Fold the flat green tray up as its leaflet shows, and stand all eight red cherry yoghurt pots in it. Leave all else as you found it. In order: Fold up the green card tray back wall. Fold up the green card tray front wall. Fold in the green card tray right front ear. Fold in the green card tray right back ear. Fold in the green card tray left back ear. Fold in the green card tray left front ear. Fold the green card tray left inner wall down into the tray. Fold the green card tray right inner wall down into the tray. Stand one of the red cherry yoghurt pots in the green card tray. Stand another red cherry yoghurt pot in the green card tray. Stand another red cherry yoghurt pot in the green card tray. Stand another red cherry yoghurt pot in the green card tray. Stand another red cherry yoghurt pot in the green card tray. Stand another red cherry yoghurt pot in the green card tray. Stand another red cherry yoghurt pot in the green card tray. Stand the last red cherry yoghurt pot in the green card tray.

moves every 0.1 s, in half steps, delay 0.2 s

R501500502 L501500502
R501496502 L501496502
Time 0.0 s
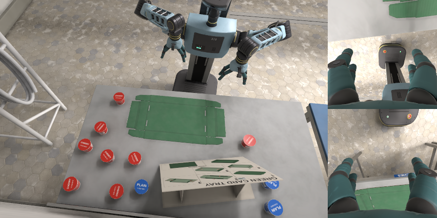C560 R517704456500600500597500477112t519434631i519566631m481566631r481434631e473670515 L596704416500600500403500523112t519566631i519434631m481434631r481566631e655665462

R501490502e501490497 L501490502e499492498
R501480502e501480497 L501480502e499480498
R501468502e499468498 L501468502e499468498
R501456502e499456498 L501456502e499456498
R501444502e502446499 L501444502e497448499
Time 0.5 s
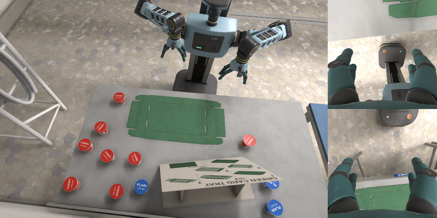C560 R517702456500600500597500477112t519434631i519566631m481566631r481434631e473669515 L596703416500600500403500523112t519566631i519434631m481434631r481566631e655664462

R501434502e503440498 L501434502e496442500
R501430502e503438498 L501430502e496440500
R502430503e503438498 L501430502e496440500
R501434502e502440499 L501436502e497442499
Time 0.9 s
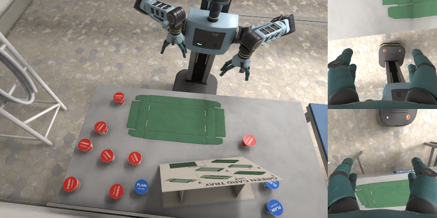C560 R517695456500600500597500477112t519434631i519566631m481566631r481434631e473661515 L596695416500600500403500523112t519566631i519434631m481434631r481566631e655657462

R501442502e499442498 L501442502e499444498
R501442502e499442498 L502444503e499444498
R501442502e499442498 L502442503e499442498
R501438502e500442500 L501438502e499442498
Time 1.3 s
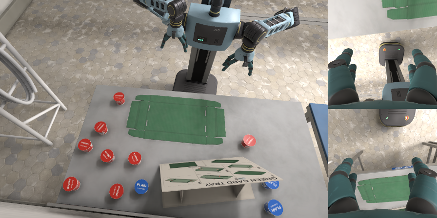C560 R517683456500600500597500477112t519434631i519566631m481566631r481434631e474652515 L596684416500600500403500523112t519566631i519434631m481434631r481566631e654647462

R501440502e499442498 L501440502e499442498
R501440502e500442500 L501440502e497442499
R501442502e500442500 L501442502e499442498
R501440502e500442500 L501440502e497442499
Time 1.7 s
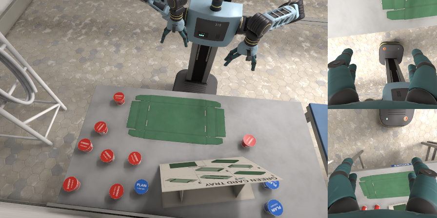C560 R517674456500600500597500477112t519434631i519566631m481566631r481434631e474643515 L596675416500600500403500523112t519566631i519434631m481434631r481566631e655638462

R502442503e499442498 L501442502e499442498
R502442503e499442498 L501440502e499442498
R501440502e499442498 L500440504e499442498
R501440502e502440499 L500440504e499442498
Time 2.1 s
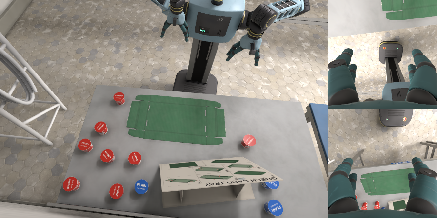C560 R517665456500600500597500477112t519434631i519566631m481566631r481434631e474634515 L596666416500600500403500523112t519566631i519434631m481434631r481566631e655629462

R501440502e502442499 L502440503e499442498
R501442502e500442500 L501442502e499442498
R501442502e499442498 L501442502e499442498
R501440502e499440498 L501440502e497440499
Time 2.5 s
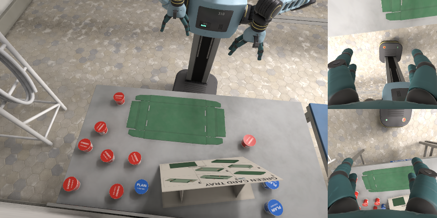C560 R517656456500600500597500477112t519434631i519566631m481566631r481434631e474625515 L596657416500600500403500523112t519566631i519434631m481434631r481566631e655620462

R501440502e499440498 L501440502e499440498
R500438504e500440500 L501438502e499440498
R500442504e500440500 L501442502e499442498
R502448503e497444499 L501448502e501444497
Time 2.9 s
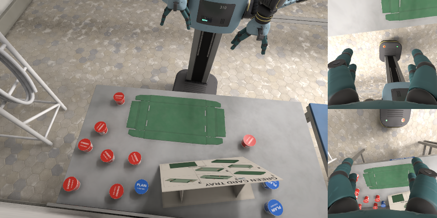C560 R517647456500600500597500477112t519434631i519566631m481566631r481434631e474615515 L596648416500600500403500523112t519566631i519434631m481434631r481566631e655611462

R501458502e497450499 L502458503e502448499
R501470502e498464497 L502470503e502462499
R501482502e499478498
hold
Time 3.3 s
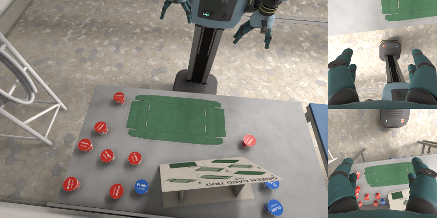C560 R517639456500600500597500477112t519434631i519566631m481566631r481434631e473607515 L596640416500600500403500523112t519566631i519434631m481434631r481566631e655602462

hold
hold
hold
B502498501
B508492503
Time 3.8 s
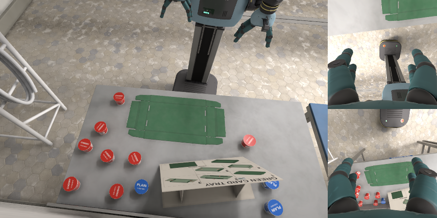C560 R517638456500600500597500477112t519434631i519566631m481566631r481434631e473604515 L596639416500600500403500523112t519566631i519434631m481434631r481566631e655599462

B517483506
B527473509
L488500495 B535465512
B541459515
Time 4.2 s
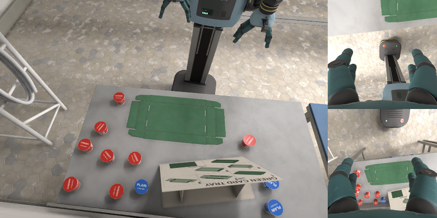C560 R514637452500600500598500478112t519434631i519566631m481566631r481434631e470604512 L594638413500600499402500522112t519566631i519434631m481434631r481566631e652599460

B545455516
B547453517
B548453517
B546454517
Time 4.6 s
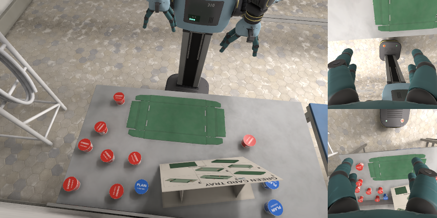C560 R495638436500600500598500482112t519434631i519566631m481566631r481434631e451604495 L577639400500600500402500518112t519566631i519434631m481434631r481566631e636599451

B543457515
B537463513
B530470510
B522478508
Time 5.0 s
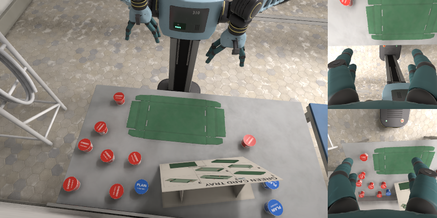C560 R477638418500600500599500487112t519434631i519566631m481566631r481434631e431604475 L560639386500600500401500513112t519566631i519434631m481434631r481566631e617599439

B512488505
hold
hold
hold
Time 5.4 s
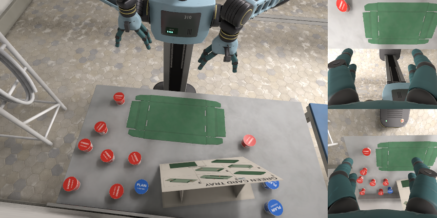C560 R470638409501600500599500489112t519434631i519566631m481566631r481434631e421604464 L554639379501600500401501511112t519566631i519434631m481434631r481566631e608599433

hold
hold
E501501
E509515
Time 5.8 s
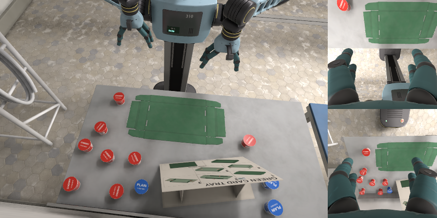C560 R471637411500600500599500489112t519434631i519566631m481566631r481434631e421604464 L555638380500600500401500511112t519566631i519434631m481434631r481566631e608599433

E523539
E536562
E539567
E530551
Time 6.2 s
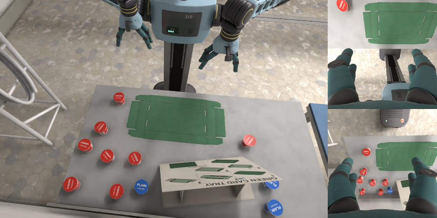C560 R471638410500600500599500489112t519434631i519566631m481566631r481434631e421604464 L555638380500600500401500511112t519566631i519434631m481434631r481566631e608599433

hold
hold
L501498504
hold
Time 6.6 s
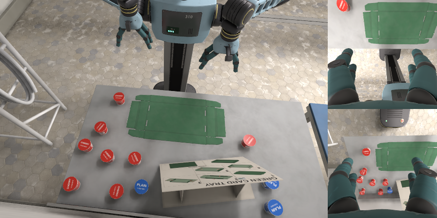C560 R471638410500600500599500489112t519434631i519566631m481566631r481434631e421604464 L555638380500600500401500511112t519566631i519434631m481434631r481566631e608599433

hold
hold
hold
hold
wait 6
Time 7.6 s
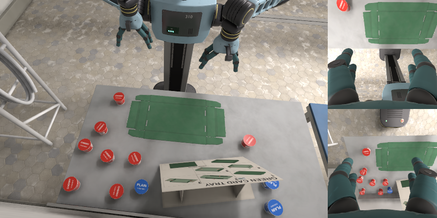C560 R471638410500600500599500489112t519434631i519566631m481566631r481434631e421604464 L555638380500600500401500511112t519566631i519434631m481434631r481566631e608599433

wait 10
R497512495500492500500t500504500i500496500m500496500r500504500 L503512497500492500500t500495500i500505500m500505500r500495500
R493528485500484498500t500512500i500488500m500488500r500512500 L506528490502484502500t500488500i500512500m500512500r500488500
R487552470497472497500t500512500 L512552479504472501500t500488500i500512500m500512500r500488500
R482570455497460495500t500511500i500489500m500489500r500511500 L514570470504462501500t500489500i500511500m500511500r500489500
R479584445497452495500t500502501i500496501m500496501r500504501 L516584464506454501500t500497501i500505501m500505501r500495501e513536468
R477592442497448495500t500512501i500481501m500481501r500519501 L518590463507448503500t500487501i500519501m500519501r500481501
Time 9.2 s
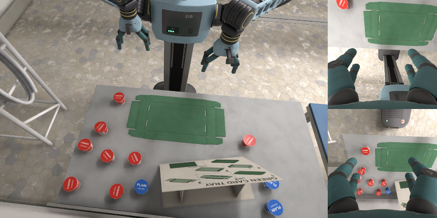C560 R470641408501600500600499496096t519444631i519557632m481557632r481443632e420606463 L555642379500600501400500504096t519556631i519443631m481443631r481557631e608600432

R477594442495448495500t500503500i500495500m500495500r500505500 L520594461507446503500t500497500i500505500m500505500r500495500e518550461
R477596442494446493500t500513500i500481500m500481500r500519500 L520594463505446503500t500488500i500518500m500518500r500482500e516550462
R477594442494446493500t500496498i500506498m500506498r500494498 L522594462504446501500t500505499i500493499m500493499r500507499e516558460
R477596442494446493500t500495499 L520594461504446501500e512556462
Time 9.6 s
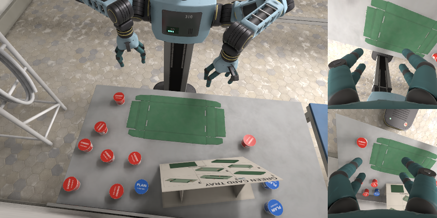C560 R467653400504600500598496518077t519452632i519546633m481546633r481454633e416612458 L557653373499600504402499482076t519547632i519454633m481454633r481546633e610605427

R474596440495446495500t500493499 L520596461507446503500r500510499e505550466
R474596440495446495500 L520596461507446503500i500495499m500495499r500505499e503552467
R474596440495446495500 L520596461507446503500e503556467
R476596440494446493500m500501500 L520594461504448501500
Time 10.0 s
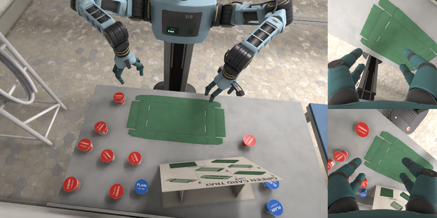C560 R463670390508600499587493549081t519451631i519548631m481548631r481452631e415619453 L561670366496600507413499451081t519549631i519452632m481452632r481548632e612614421

R476596440494446493500 L520594461504448501500
R476596440494446493500 L520594461504446501500
R476596440492446494500 L520596461507446503500e493560471
R474596438492446494500 L520596461507446503500e492562473
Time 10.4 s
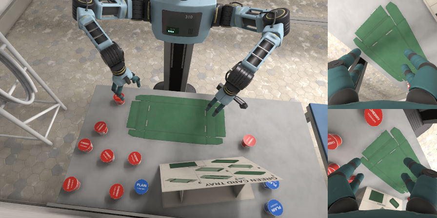C560 R460683381511599500572492569083t519450631i519549631m481549631r481451631e415626447 L563683360493599509428501431084t519550631i519450631m481450631r481550631e613622417

R476596438492446494500 L520596463507446503500
R476596438495446495500 L520594461504446501500
R476594440495448495500 L520592463504448501500
R477590444495450495500 L518588463504450501500
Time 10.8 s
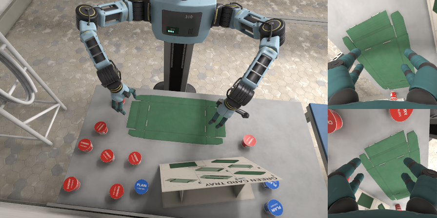C560 R455700370515599502545491589083t519450631i519550631m481550631r481451631e418634440 L566700353488599510454503412084t519550631i519450631m481450631r481550631e612631413

R481576451495456495500 L516576470504458501500
R485560462495466497500 L513560477502466502500
R491538477495478497500 L508536488
L505518495500488500500
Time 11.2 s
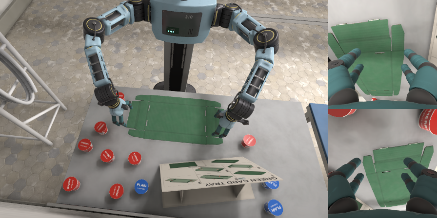C560 R452712362517598505522491597083t519450631i519550631m481550631r481451631e425643431 L569713347485598510476506403084t519550631i519450631m481450631r481550631e608639409

hold
hold
R500498502
hold
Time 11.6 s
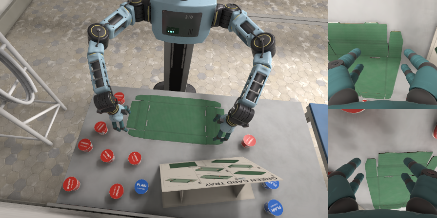C560 R451719358519598505509493599083t519450631i519550631m481550631r481451631e428647429 L570719345484598509488507401084t519550631i519450631m481450631r481550631e607642408

hold
hold
R501496504 L501496506
R501496506 L502496508
hold
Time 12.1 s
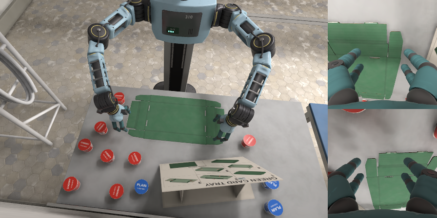C560 R451719358518598505509493599083t519450631i519550631m481550631r481451631e428647429 L570719345484598509488507401084t519550631i519450631m481450631r481550631e607642408

hold
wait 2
R500494502e509492494 L500494502
R500480502e509480494 L500480502e493484497
R500462502e509464494 L500464502e493468497
